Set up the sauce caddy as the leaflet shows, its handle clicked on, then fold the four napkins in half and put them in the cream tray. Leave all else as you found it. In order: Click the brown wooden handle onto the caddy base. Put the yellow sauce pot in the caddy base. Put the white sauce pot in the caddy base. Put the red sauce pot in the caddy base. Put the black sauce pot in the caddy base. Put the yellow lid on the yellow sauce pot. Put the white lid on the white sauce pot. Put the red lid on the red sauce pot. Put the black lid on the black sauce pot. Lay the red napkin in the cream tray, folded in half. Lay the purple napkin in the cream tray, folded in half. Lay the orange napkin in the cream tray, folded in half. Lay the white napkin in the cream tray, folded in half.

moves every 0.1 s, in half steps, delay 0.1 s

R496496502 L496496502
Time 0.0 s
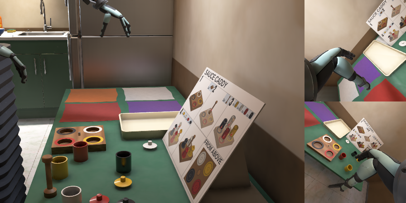C517 R398552475500600500600500508081t513490603i518589604m503590605e341453437 L464530571500600500400500492080t513510603i518411604m503411605e398468629

B503496500
B511487500
B521477500
B530468500
B534462500
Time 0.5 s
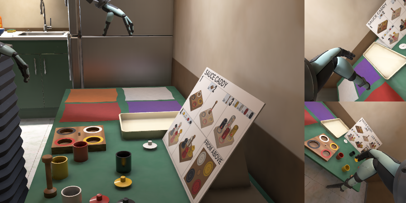C517 R405551468500600500600500508081t513490603i518589604m503590605e351453428 L472529564501600500400501492080t513510603i518411604m503411605e407468620

B534462500
L504500498 B530466500
B523474499
B513486499
hold
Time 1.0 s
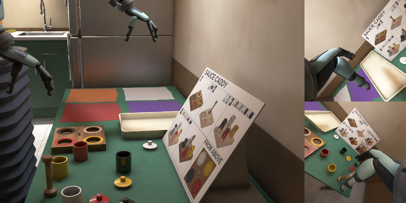C517 R423553451499600501600501508081t513490603i518589604m503590605e366453413 L490531546499600501400499493080t513510603i518411604m503411605e423468607

hold
hold
hold
hold
hold
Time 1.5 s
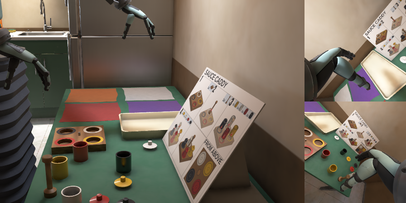C517 R421552452500600500600500508081t513490603i518589604m503590605e366453413 L488530548500600500400500492080t513510603i518411604m503411605e423468605

hold
hold
hold
hold
R496498502 L496500502
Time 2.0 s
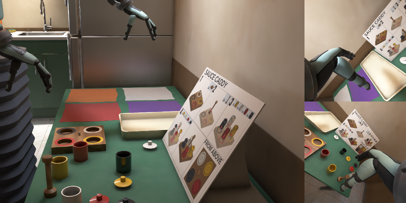C517 R422552452500600500600500508081t513490603i518589604m503590605e366453413 L489530548500600500400500492080t513510603i518411604m503411605e423468606

R501512497e487528491 L499512498e502532499
R500526496e487542491 L501528497e503558505
R500540500e482566486 L500542500e503568507
R500546504e488570488 L499544503e503566507
R499544507e506548499 L495542504e503566505
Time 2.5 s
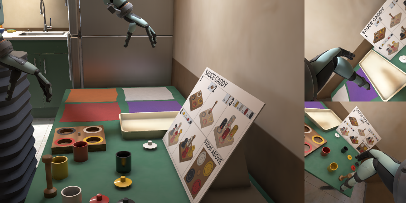C517 R422561451499600501600500508081t513490603i518589604m503590605e361466410 L489540547500600500400500492080t513510603i518411604m503411605e423482607

R498538505e516532506 L496538506e504562505
R497536504e514526507 L498538505e504558503
R498534501e514526507 L498536501e505554502
R498534501e512526506 L497534499500500500500e505552502
R498532501e512526506 L497532499e505550502
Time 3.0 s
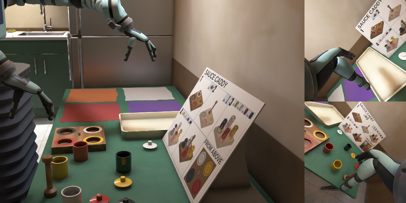C517 R422573452500600500600500508081t513490603i518589604m503590605e365475412 L489551548500600500400500492080t513510603i518411604m503411605e425498609

R496532502e511528504 L496534502e506552504
R496532502e509528505 L497532504e506552504
R496532502e510528506 L497532504e506556504
R496528502e511520510 L496528502e506556504
R498516501e510508513 L496514502e506546504
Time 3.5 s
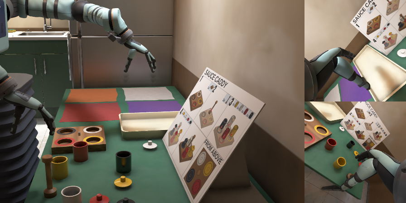C517 R422583452500600500600500508081t513490603i518589604m503590605e368482413 L489561548500600500400500492080t513510603i518411604m503411605e426513610

Re503502505 Le503528501
R496496502
L496496502
hold
hold
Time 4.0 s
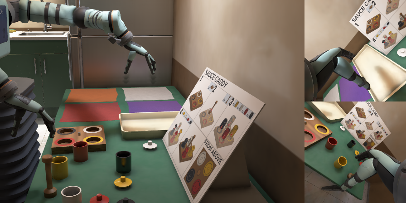C517 R422583452500600500600500508081t513490603i518589604m503590605e369481414 L489561548500600500400500492080t513510603i518411604m503411605e427516611

R505498496t500504501i500497501m500496500 L493500508500504500500
R512498488t500509501i500491501m500491500 L485502516500508500500
R516496482t500511501i500489501m500488500 L479502526500510500500
R519496475t500513500i500488500m500488500 L472502533500514500500
R522496472t500506500i500496500m500497500 L464504541500520500500
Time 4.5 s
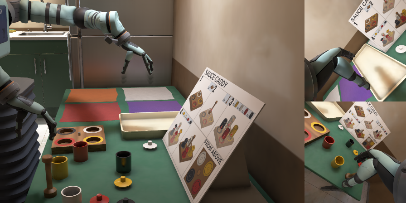C517 R426583447499600500600501508065t513501605i518577606m503578605e369481415 L485562553500600500400500501080t513510603i518411604m503411605e425517619

R522496472t500511500i500494500m500496500 L458506547500524500500
R524498471t500503500i500499500 L455506550500526500500
R524498471t500506500i500498500m500498500 L452508554499526503500
R522496472499500498500t501518498i500489500m500493500 L453508555499528503500
R521496474t500501500i500499500m500499500 L453506555501528502500
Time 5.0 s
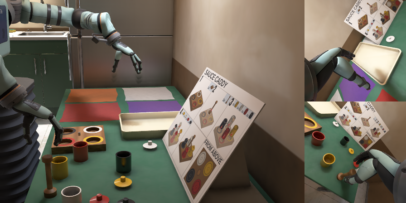C517 R434583438500600500600500508042t513516604i518569606m503572605e369482414 L472564568501600500404501528080t513510603i518411604m503411605e416520640

R516496479t500495500i500500499m500498500 L452506556501528502500
R510498484i500504500 L452508556498526501500
R505496493 L452508556498526501500
L452508554501528502500
L454506553501526502500
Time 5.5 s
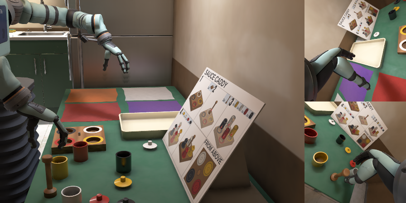C517 R436583435500600500600500508052t513507605i518572606m503572605e369483414 L459567583501600500414501552080t513510603i518411604m503411605e402519657

L457506549501524502500
L463504542498522501500
L470504534498518501500
L477502526501512502500
L484500518501508502500
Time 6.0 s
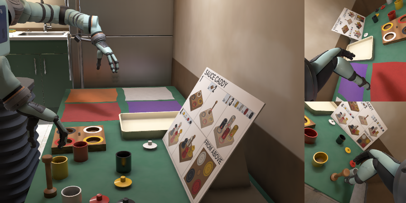C517 R436583435500600500600500508052t513507605i518572606m503572605e369483414 L451568592501600500424501565080t513510603i518411604m503411605e390516666

L492500511
L497498504500502500500
hold
hold
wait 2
R496496500
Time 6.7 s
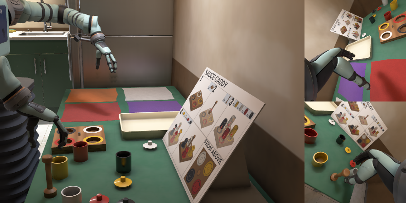C517 R436583435500600500600500508052t513507605i518572606m503572605e369483414 L451568593500600500425500566080t513510603i518411604m503411605e389516667

R494496501 L496496500
R494496501
hold
hold
R498506501t500503500i500499500m500497500
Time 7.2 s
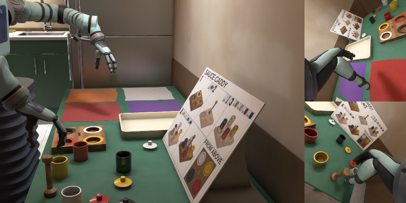C517 R436583435500600500600500508052t513507605i518572606m503572605e369482414 L450568593500600500425500566080t513510603i518411604m503411605e389516667

R498516501t500506500i500496500m500495500
R497524499m500495500 L498498501
R497528499m500496500
R498524501t500502500m500499500
R498518501t500510499i500494499m500496499
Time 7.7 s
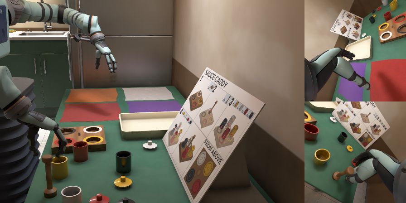C517 R436590435500600500600500508042t513512605i518568606m504567605e368492411 L450568593500600500425500566080t513510603i518411604m503411605e389516667

R498508501t500501500i500499500m500499500
R496500502t500509499i500494499m500496499
Rt500496500i500501500m500501500
hold
Rt500500501i500498500m500498500
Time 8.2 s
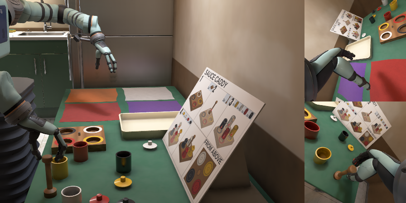C517 R436591435500600500600500508036t513516604i518565605m504565605e367494410 L450568593500600500425500566080t513510603i518411604m503411605e389516667

Rt500504500i500495500m500496500
hold
R496498500t500505500i500496500m500496501
Rt500504500i500496500m500496500
Ri500496500m500496500
